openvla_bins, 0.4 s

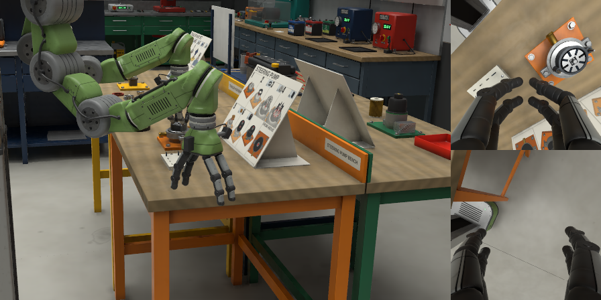R -53 92 1415, -2 96 28, 74 20 -64, 126, tips 18 -74 147, 18 74 147, -18 74 147, -18 -74 147. L -152 -103 2037, -2 96 28, 39 -25 89, 9, tips 18 12 147, 18 -13 147, -18 -12 147, -18 12 146. Base. Camera 589, 2 -96 -28

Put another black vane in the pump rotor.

128 128 128 128 128 128 255 128 128 128 128 128 128 128 128 128 128 128 128 118 142 91 126 185 145 19 128 128 128 128 128 128 128 128 128 128 128 128 128 128 128
